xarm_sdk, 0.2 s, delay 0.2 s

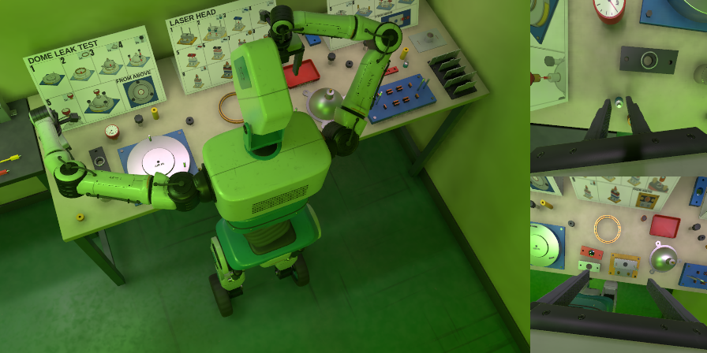R 338 -156 1196, 0 0 -100, 0 -100 0, 128. L 483 567 883, 0 0 -100, -97 -26 0, 33. Base. Camera -517 295 2506, 37 -20 -91, -38 -93 5
right.set_servo_cartesian([338.1, -156.4, 1196.0, -180.0, 0.0, 0.0])
right.set_gripper_position(850)
left.set_servo_cartesian([482.5, 567.3, 883.2, 179.9, 0.1, -74.8])
left.set_gripper_position(221)
base.move(0.0, 0.0, 0.0)

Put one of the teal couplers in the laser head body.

right.set_servo_cartesian([338.2, -156.5, 1195.8, -180.0, 0.0, 0.0])
left.set_servo_cartesian([482.7, 568.3, 881.3, 180.1, 0.1, -74.9])
base.move(-0.1, 0.0, 0.0)
